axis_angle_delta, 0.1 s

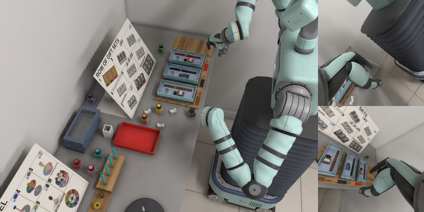R 365 -53 286, -8 -14 -99, 86 -52 1, 30, tips 13 10 105, 13 69 105, 5 36 62. L 291 198 92, 5 -1 -100, 19 98 0, 23, tips 13 -15 104, 13 -64 106, 6 -37 62. Base. Camera 329 938 1142, 17 -58 -79, -96 -28 0

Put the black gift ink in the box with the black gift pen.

right position: 0.1 1.1 -1.5; rotation: -0.23 0.13 0.96 10.9; gripper: 3.1; thumb: 0.0 0.0 0.0; index: 0.0 0.0 0.0; middle: 0.0 0.0 0.0
left position: 0.0 0.0 0.0; gripper: 2.3; thumb: 0.0 0.0 0.0; index: 0.0 0.0 0.0; middle: 0.0 0.0 0.0
base: 0.0 0.0 0.0
